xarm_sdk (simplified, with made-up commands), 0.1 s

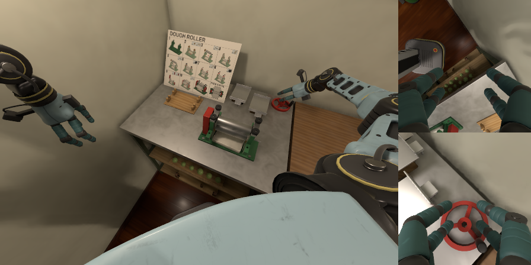R 503 -671 64, 57 2 -82, 4 -100 0, 36, tips 19 -26 131, 19 26 131, -19 27 131, -19 -27 131. L 471 235 214, 0 0 -100, 99 12 0, 65, tips 18 41 131, 19 -41 131, -19 -41 131, -19 41 131. Base. Head -20 56. Camera 120 -26 562, 52 -19 -83, -34 -94 0
right.set_servo_cartesian([502.6, -670.6, 63.9, 179.9, -35.1, 2.5])
right.set_gripper_position(277)
right.move_thumb(18.6, -26.3, 130.8)
right.move_index(18.6, 26.4, 131.0)
right.move_middle(-18.6, 26.7, 131.0)
right.move_ring(-18.6, -26.5, 131.4)
left.set_servo_cartesian([470.7, 234.6, 213.9, 179.9, 0.2, 96.7])
left.set_gripper_position(497)
left.move_thumb(18.5, 40.9, 130.8)
left.move_index(18.6, -40.7, 131.1)
left.move_middle(-18.6, -41.2, 131.3)
left.move_ring(-18.6, 41.3, 131.2)
base.move(0.0, 0.0, 0.0)
head.move(-20.1, 56.1)

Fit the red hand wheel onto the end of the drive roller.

right.set_servo_cartesian([502.2, -670.2, 41.6, 179.6, -35.2, 2.6])
right.set_gripper_position(276)
right.move_index(18.6, 26.3, 130.9)
right.move_middle(-18.6, 27.1, 131.0)
right.move_ring(-18.6, -26.7, 131.4)
left.set_servo_cartesian([470.9, 234.6, 213.8, 179.9, 0.2, 96.7])
left.set_gripper_position(499)
left.move_thumb(18.5, 41.1, 130.8)
left.move_index(18.6, -41.0, 131.1)
left.move_middle(-18.6, -40.8, 131.3)
left.move_ring(-18.6, 41.2, 131.2)
head.move(-19.9, 56.1)
